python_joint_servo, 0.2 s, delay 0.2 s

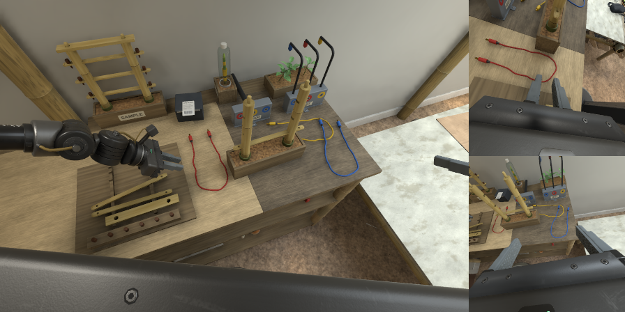R joints 85 105 -93 131 -32 0 -95, 423 -452 399, 69 38 -61, 48 -88 0, 110. L joints 73 55 -116 107 -13 -1 -113, 478 218 167, 26 -64 -72, -90 -43 7, 22. Torso joints 913. Base. Head 5 57. Camera 120 6 795, 54 4 -84, 8 -100 0
right.servo_j([1.489, 1.825, -1.619, 2.281, -0.551, -0.007, -1.652])
right.gripper.move(0.110)
left.servo_j([1.267, 0.959, -2.021, 1.869, -0.228, -0.023, -1.977])
left.gripper.move(0.022)
torso.move(0.913)
base.move(0.000, 0.000, 0.000)
head.move(0.081, 0.999)

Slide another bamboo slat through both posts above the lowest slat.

right.servo_j([1.488, 1.825, -1.620, 2.281, -0.551, -0.007, -1.653])
left.servo_j([1.225, 1.175, -2.069, 1.847, -0.192, 0.158, -2.146])
